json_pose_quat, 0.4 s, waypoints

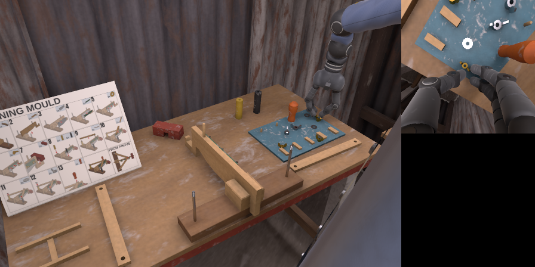R 728 -770 861, 4 11 -99, 88 46 9, 8, tips 0 -16 177, 15 14 178, -15 15 178. Base. Camera 58 247 1593, 67 -45 -59, -58 -82 -3
{"arm": {"position": [0.728, -0.770, 0.861], "rotation": [0.010, -0.514, -0.856, -0.059], "gripper": 0.008, "thumb": [0.000, -0.016, 0.177], "index": [0.015, 0.014, 0.178], "middle": [-0.015, 0.015, 0.178]}, "base": [0.000, 0.000, 0.000]}

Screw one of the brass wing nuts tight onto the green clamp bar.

{"arm": {"position": [0.728, -0.770, 0.854], "rotation": [0.011, -0.515, -0.855, -0.060], "gripper": 0.000, "thumb": [0.000, -0.010, 0.177], "index": [0.015, 0.009, 0.178], "middle": [-0.015, 0.010, 0.178]}, "base": [0.000, 0.000, 0.001]}
